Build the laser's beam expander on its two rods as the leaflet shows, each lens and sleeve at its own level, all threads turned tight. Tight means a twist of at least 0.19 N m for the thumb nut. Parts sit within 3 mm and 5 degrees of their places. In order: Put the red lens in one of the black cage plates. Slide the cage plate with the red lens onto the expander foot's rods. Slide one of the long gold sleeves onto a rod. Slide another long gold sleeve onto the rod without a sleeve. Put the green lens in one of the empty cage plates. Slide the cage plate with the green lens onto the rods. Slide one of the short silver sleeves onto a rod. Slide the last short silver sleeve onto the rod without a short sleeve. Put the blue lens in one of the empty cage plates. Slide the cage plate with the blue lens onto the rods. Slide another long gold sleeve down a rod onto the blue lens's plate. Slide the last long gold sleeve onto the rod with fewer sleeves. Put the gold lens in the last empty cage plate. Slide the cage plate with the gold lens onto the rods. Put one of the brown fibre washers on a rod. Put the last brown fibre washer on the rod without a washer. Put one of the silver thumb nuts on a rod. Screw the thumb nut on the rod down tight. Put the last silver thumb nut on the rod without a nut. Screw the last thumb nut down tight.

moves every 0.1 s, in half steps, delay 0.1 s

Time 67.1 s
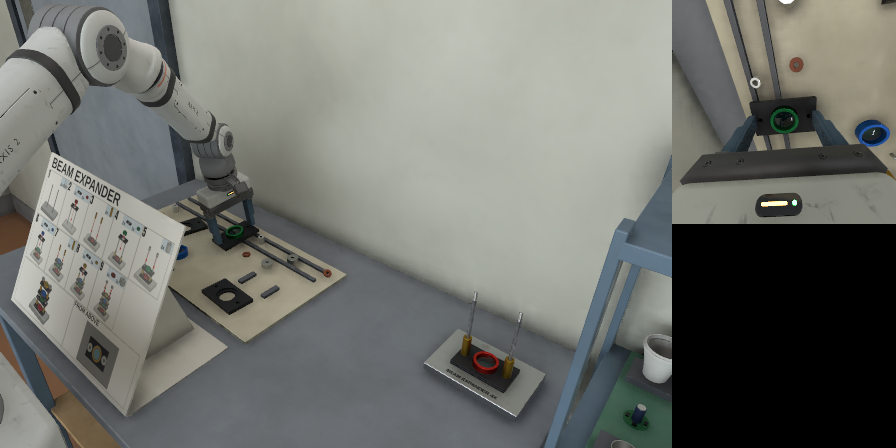C530 R443649500508599511429514431080e418533424

hold
hold
hold
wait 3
R500500500491502491500
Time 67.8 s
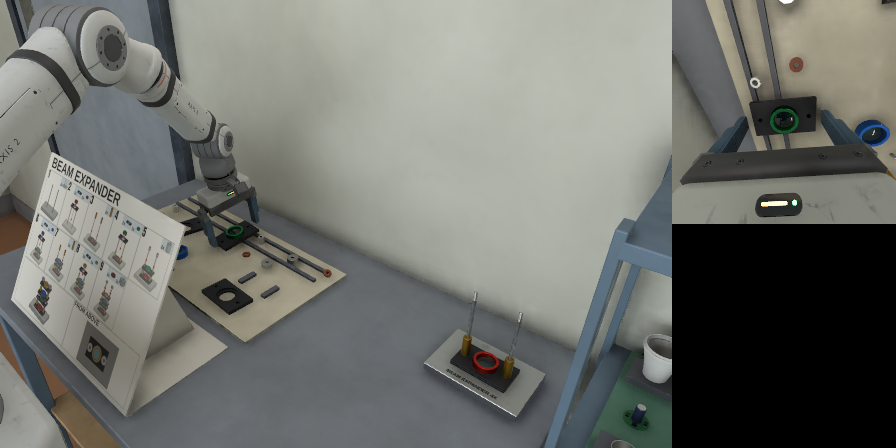C530 R443650500508599511429514431105e418533424

R500502498483504481500
R500502500479504478500
R500502500479504478500
R502502500479504478500
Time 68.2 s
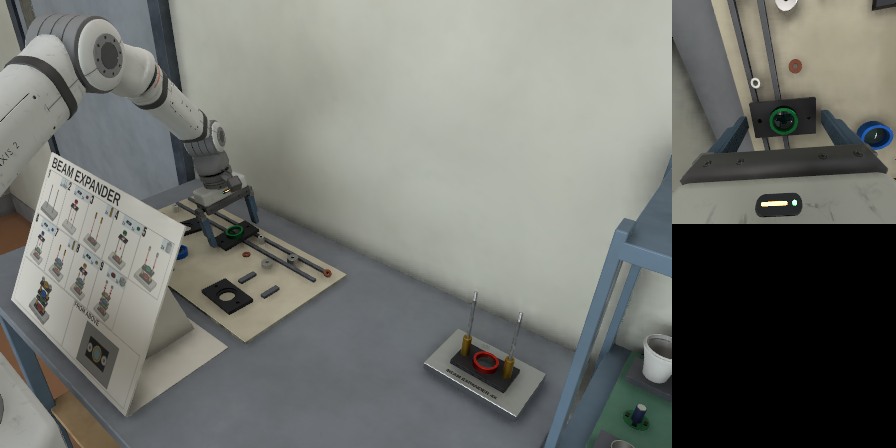C530 R443650500517599503429514431105e414537427

R502502500479504478500
R500502500479504478500
R500502498481504481500
R500500498488502488500
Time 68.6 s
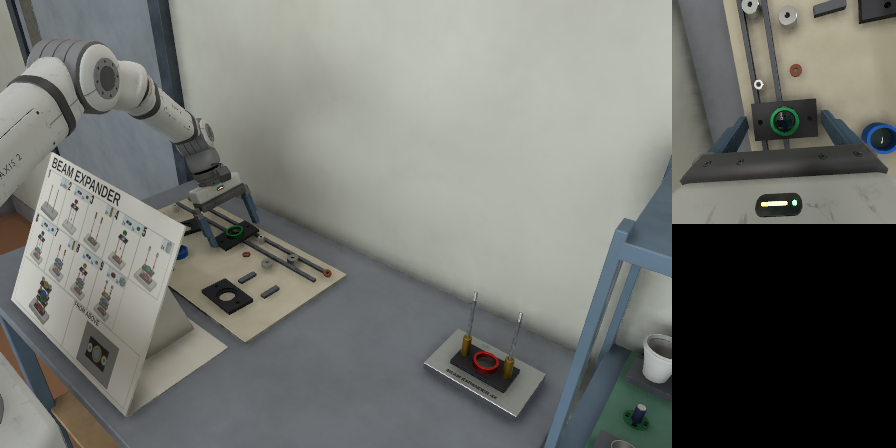C530 R443650500532594487429515431105e409546431

hold
hold
R500500500500500500460
R500500500500500500460
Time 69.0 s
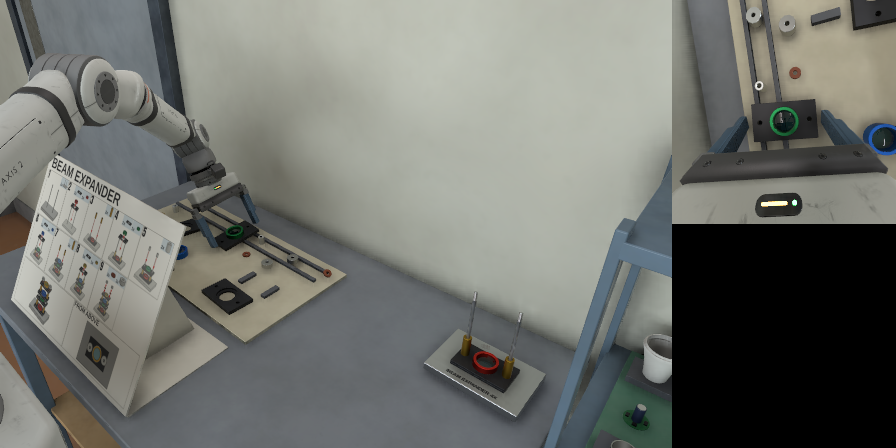C530 R443651499538590480429515431105e408550432

R500500500500500500460
R500498500500500500460
R500500500500500500460
R500500500500500500490
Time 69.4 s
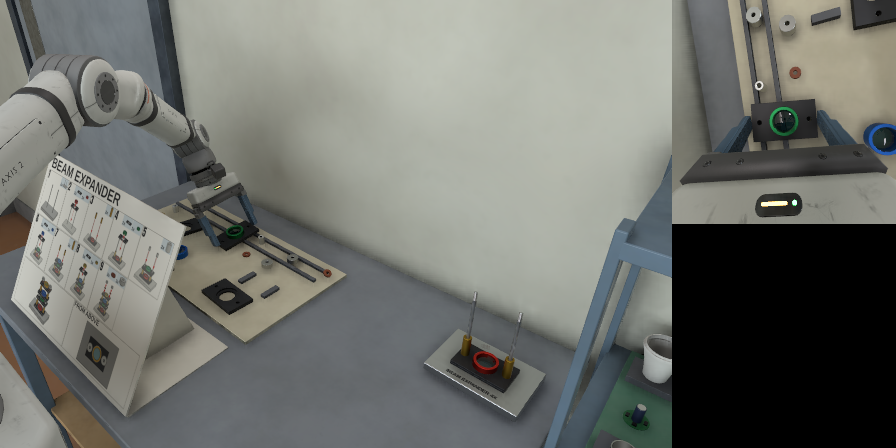C530 R443651500538590480429515431094e408551432

R500500500500500500490
R500500500500500500490
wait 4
R509482491500496500500
R521464481500490500500
R547458461500482502500
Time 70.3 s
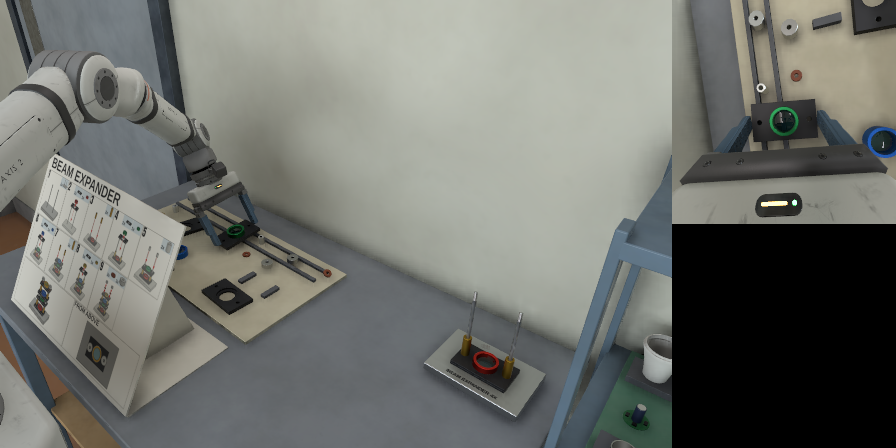C530 R444650499538590480430515430094e408549432

R568464442498474502500
R579470434495470503500
R580470432496468501500
R580470432498466502500
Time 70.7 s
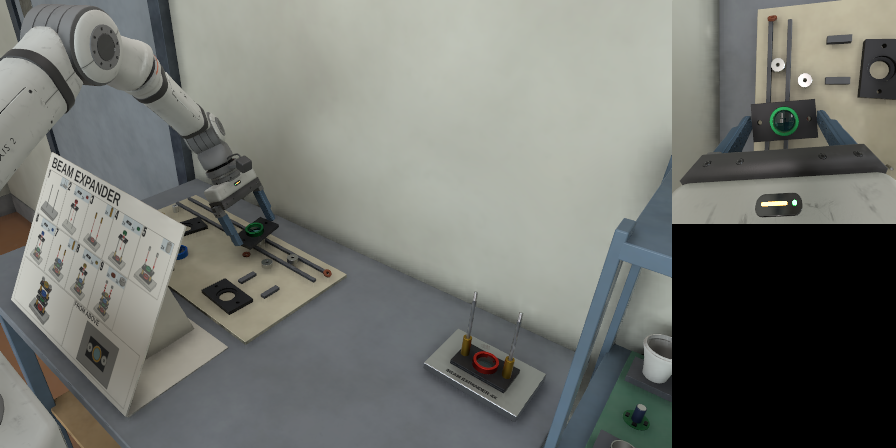C530 R459641487540591487445513417094e415533425

R580470430498468502500
R580470430498468502500
R580472432496468501500
R579472434496468499500
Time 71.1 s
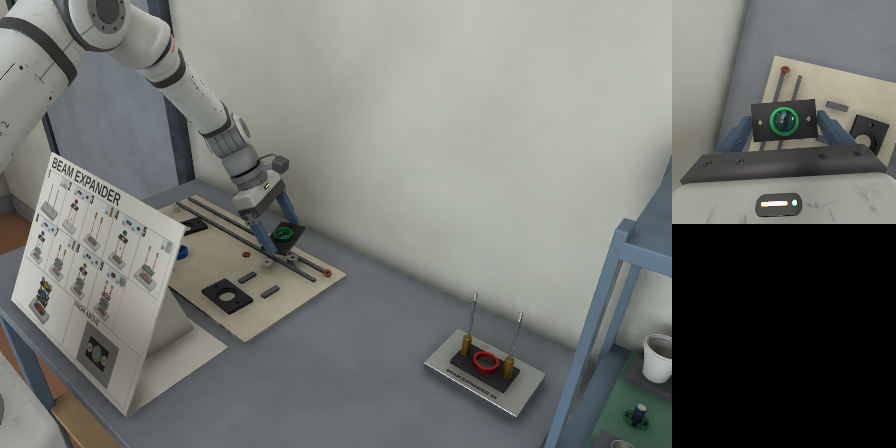C530 R476635472542591496467511406094e424520414

R579470434496468499500
R580470432498468500500
R580472432498470500500
R580472432496470499500
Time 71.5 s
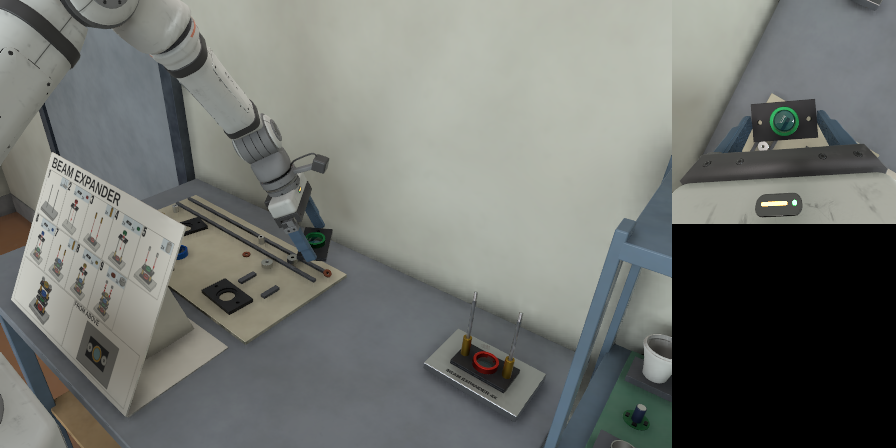C530 R494630457542591504491509401094e432511402

R579472434496468499500
R579470434498468500500
R577472433498470500500
R563476445496474499500
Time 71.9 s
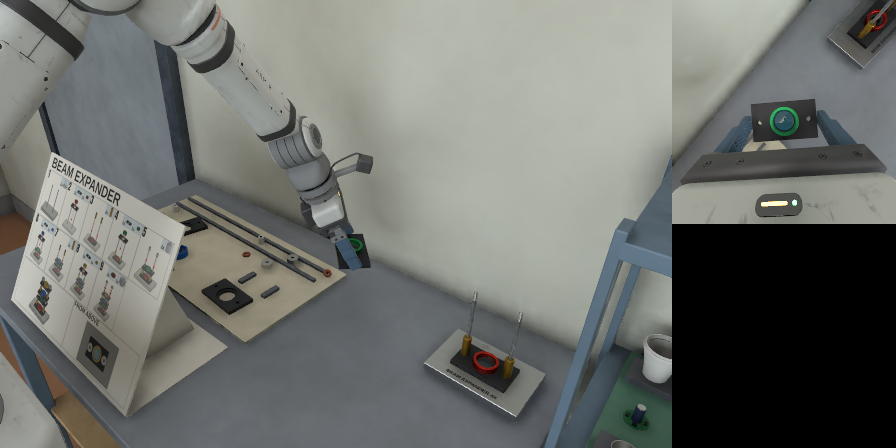C530 R511624443540591512514507401094e441506390

R549482459496480499500
R540484468498484498500
R540486468498484498500
R540486466498484500500
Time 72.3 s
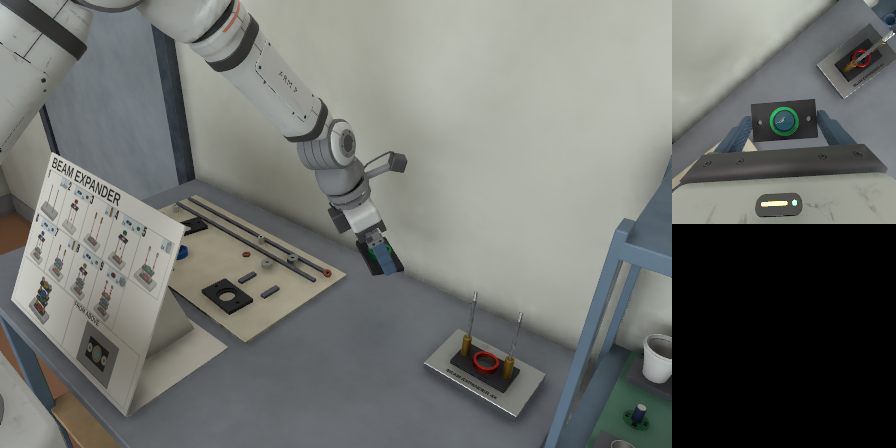C530 R522620434539591516528505404094e446504382

R540486466500484500500
R540484466500484500500
R540484468498484498500
R540486468498484498500
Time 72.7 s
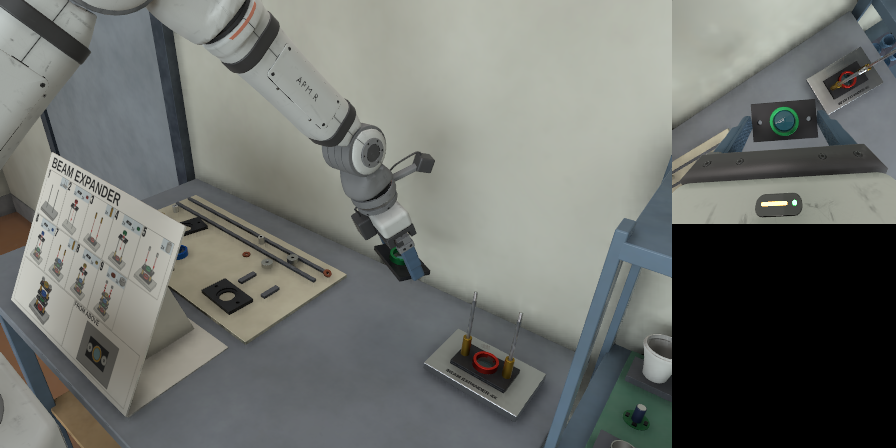C530 R530617427537591520539504408094e450504376

R538486466498484500500
R540484466498482500500
R542484464498482500500
R556480452498478498500
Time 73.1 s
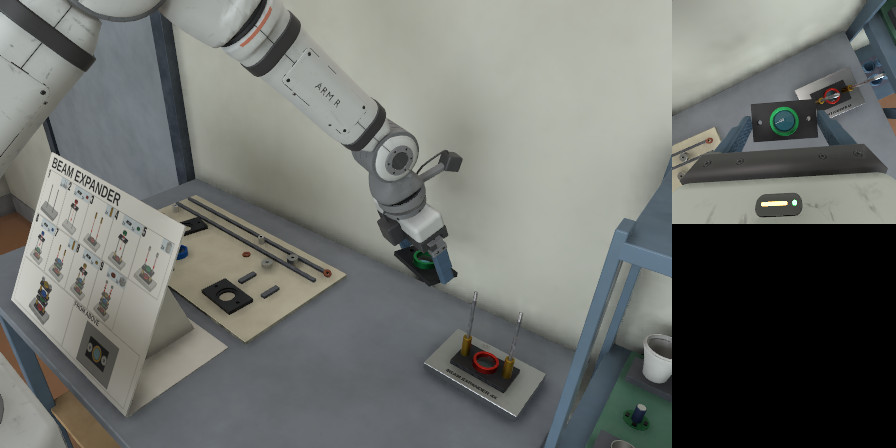C530 R539614420535591523551503414094e453504371

R573476439498472498500
R580474432500468498500
R575474435500470498500
R561478449498474498500
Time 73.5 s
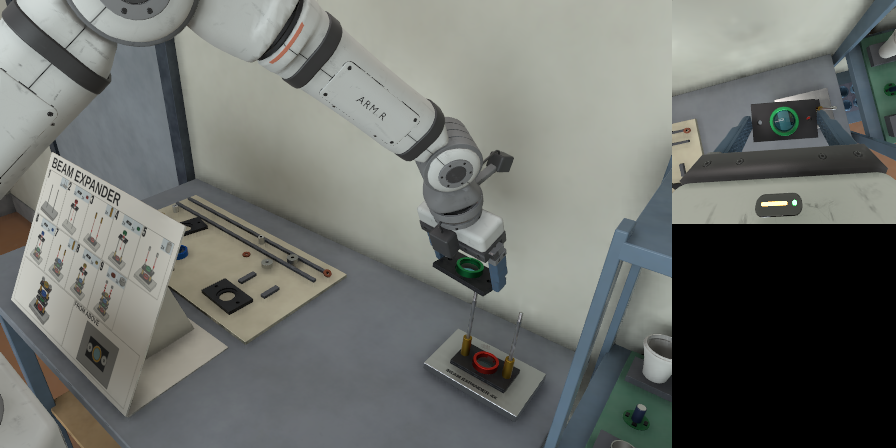C530 R554609407531590530567502426094e461508363

R544482463498482498500
R524492479498490498500
R509496493
hold
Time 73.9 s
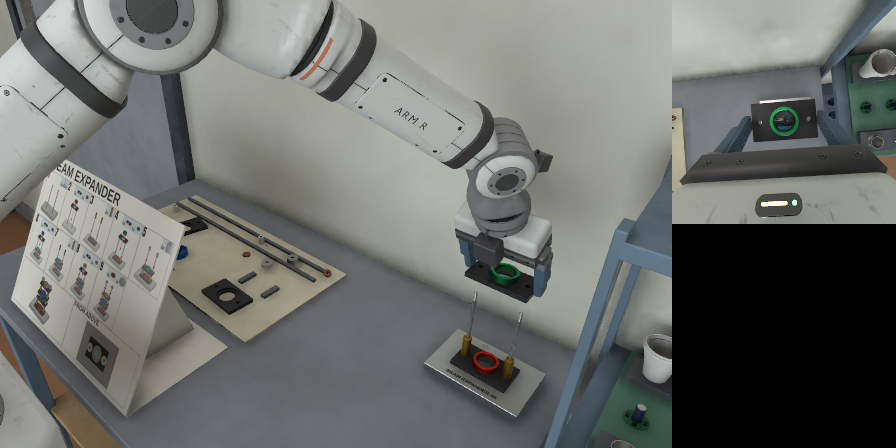C530 R562606400528590532575500434094e466512358

hold
hold
R498498500
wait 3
R498518500
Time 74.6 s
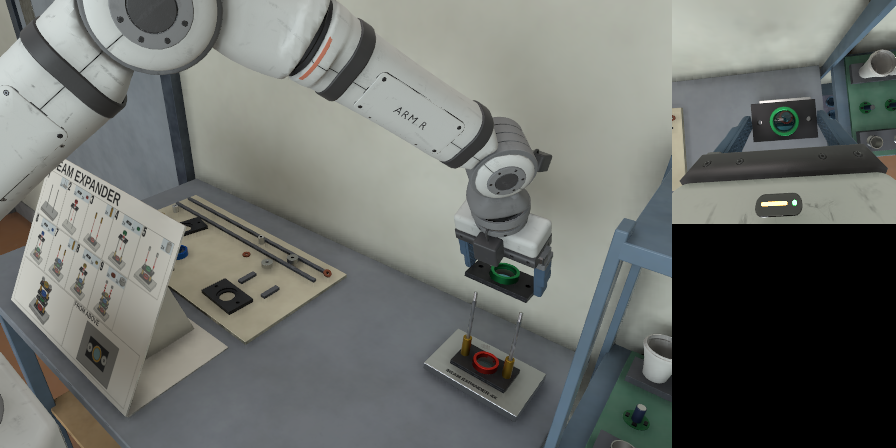C530 R562606400528590532575500434094e466512358

R498538498
R500546498
R500538498
R498526500
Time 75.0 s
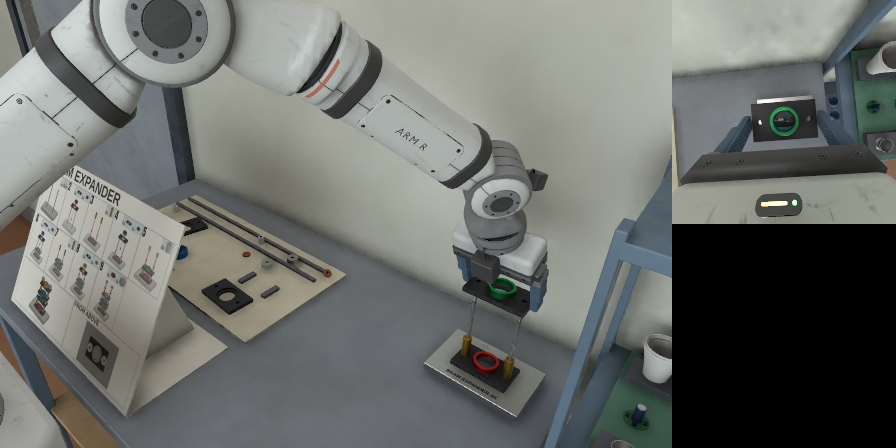C530 R562613400528590532575500434094e468514359

R498516500
R500506500
hold
R500498500
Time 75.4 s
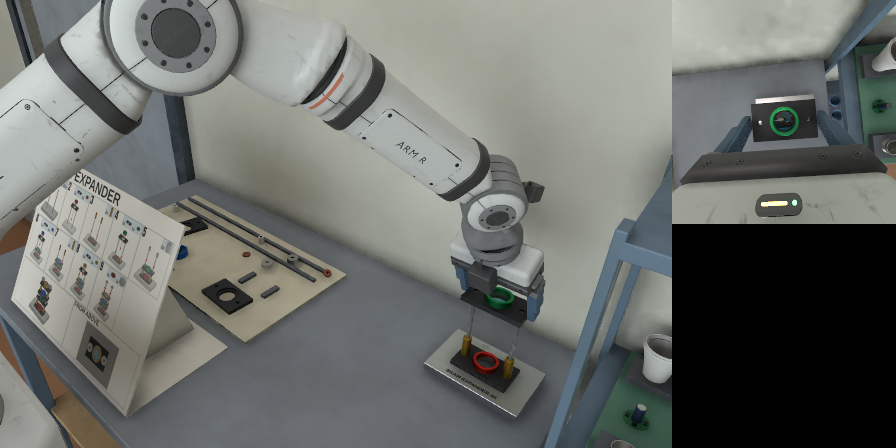C530 R562617400528590532575500434094e469516359

hold
R500500500
R500506500
R498514500
R498516500
R500516500
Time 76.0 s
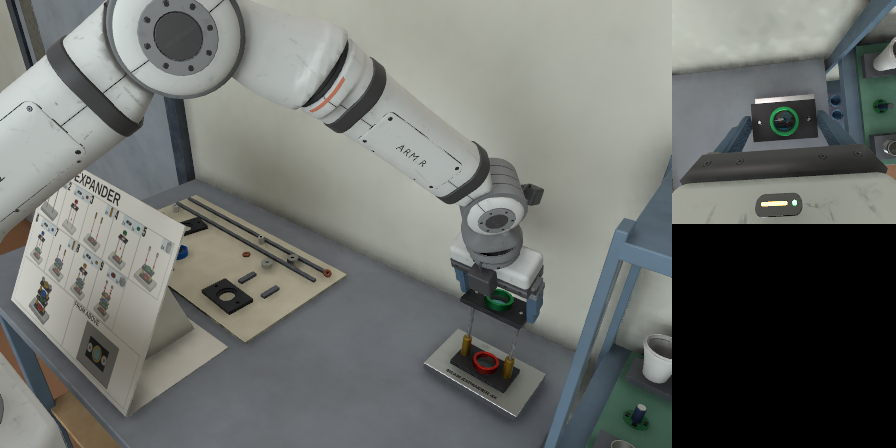C530 R562619400528590532575500434094e470517359

hold
hold
R498498498
hold
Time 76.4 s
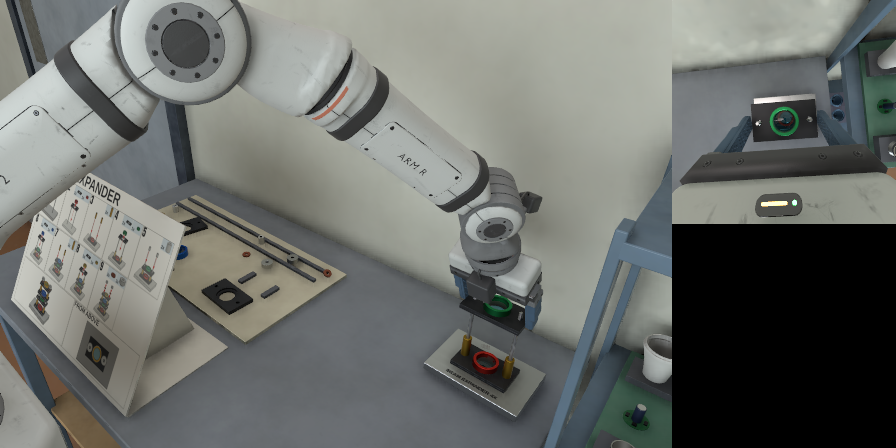C530 R562621400528590532575500434094e471518359

R500502500
R500516500
R498534500
R498548500
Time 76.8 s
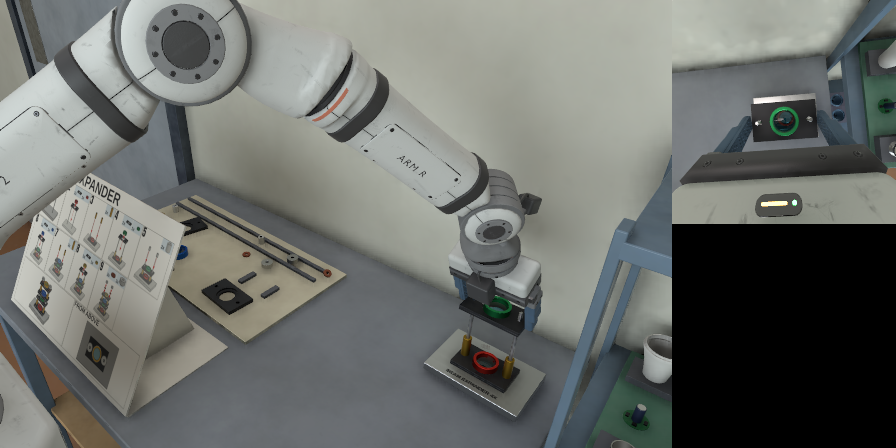C530 R562622400528590532575500434094e471519359

R500554500
R500554500
R498548500
R498534500
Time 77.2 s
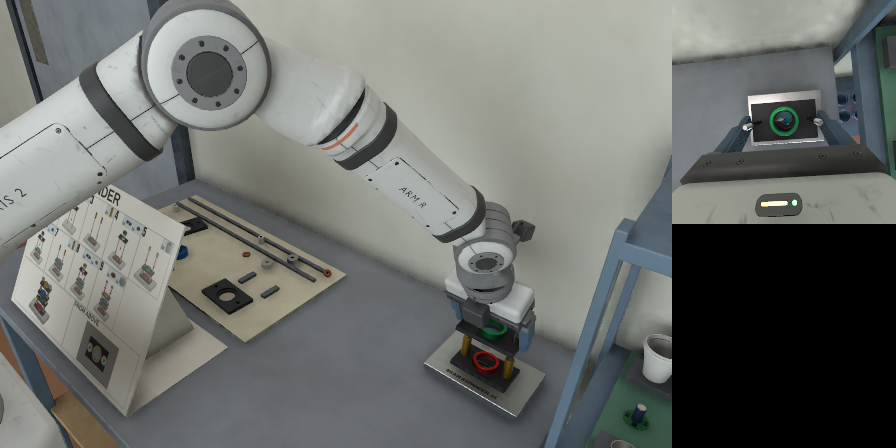C530 R562634400528590532575500434094e475525361

R498522498
R498510500
hold
hold
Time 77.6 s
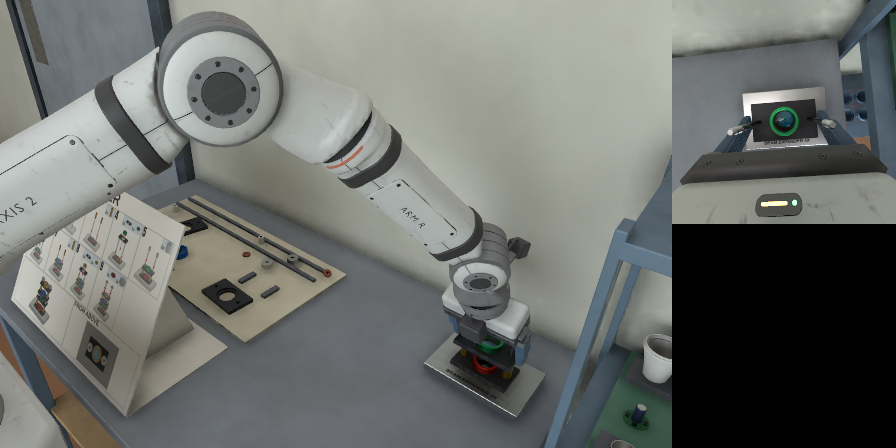C530 R562639400529590532575500434094e476528361

R500500500500500502510
hold
hold
hold
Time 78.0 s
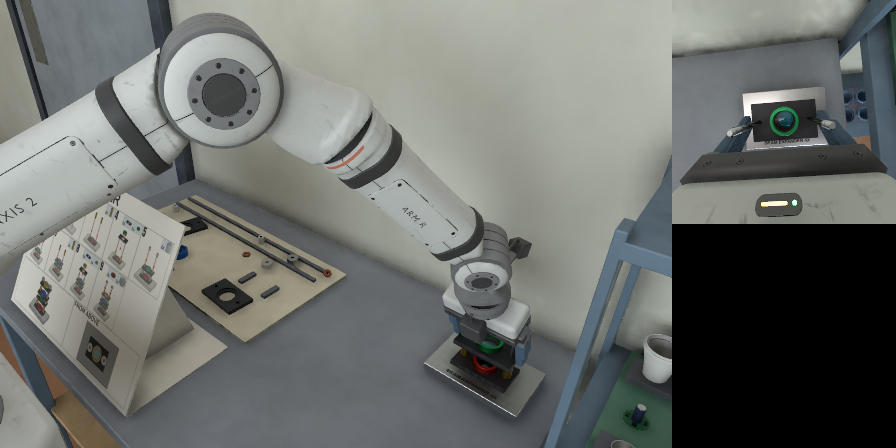C530 R562639400528591532575500434099e476528361

hold
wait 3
R484486485
R465474476500502500500
R442472497498510502500
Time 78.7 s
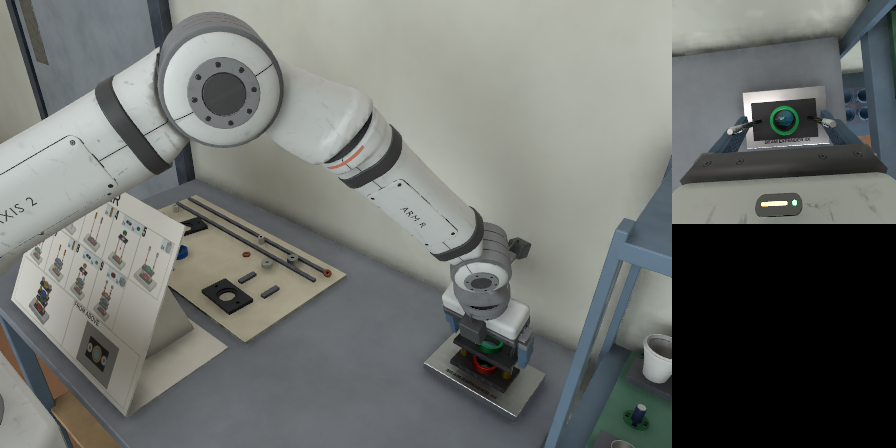C530 R561639400528591532575500434104e476527361

R427482529495520503500
R422496558493526507500
R426504569493526507500
R442506562495522505500
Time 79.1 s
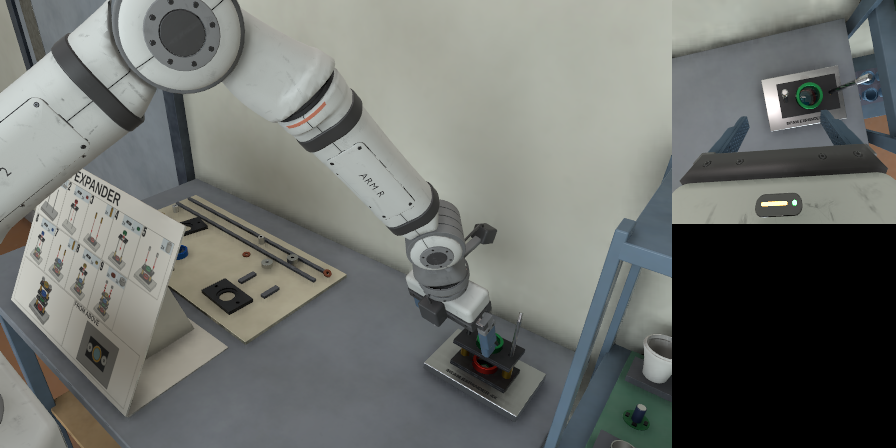C530 R547635404529592526566500425104e468516365

R454504547497518506500
R461502538497516506500
R461504540497516506460
R449506555497520506460
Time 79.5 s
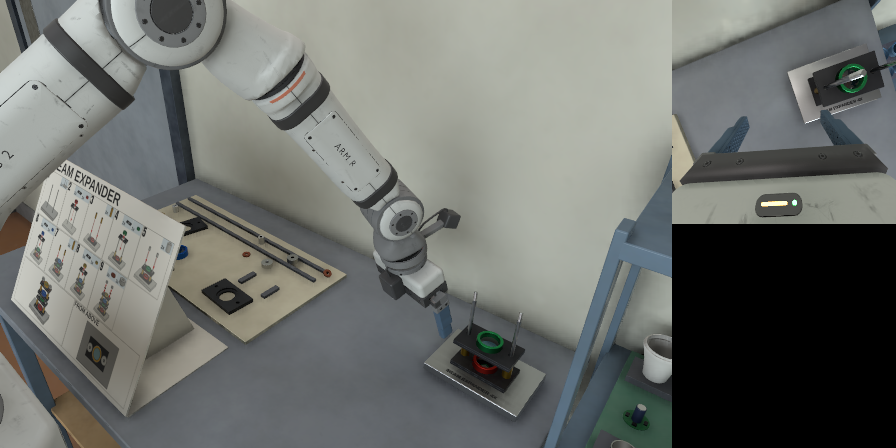C530 R536636415529594519555500416104e462514374

R434506569497526508460
R425506577497528508460
R425506577496530510460
R425508577496530510460
